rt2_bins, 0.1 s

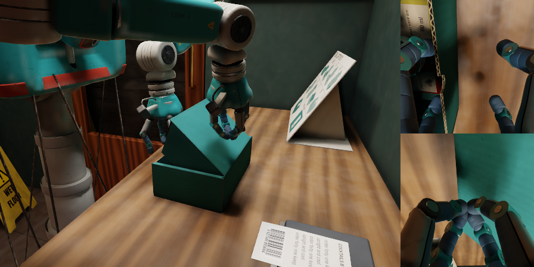R 530 -25 139, 0 27 -96, -71 68 19, 4, tips 0 -9 122, 8 0 123, 0 8 123, -7 0 124. L 367 7 71, 13 -1 -99, -69 -72 -8, 80, tips 0 47 123, 47 0 123, 0 -47 123, -47 0 123. Base. Camera 676 -546 340, -36 87 -35, 92 38 1

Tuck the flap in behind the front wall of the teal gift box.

0 117 127 131 126 132 129 242 128 128 128 128 128 128 128 128 128 128 128 128 128 128 128 128 128 128 93 128 128 128 128 128 128 128 128 128 128 128 128 128 128 128
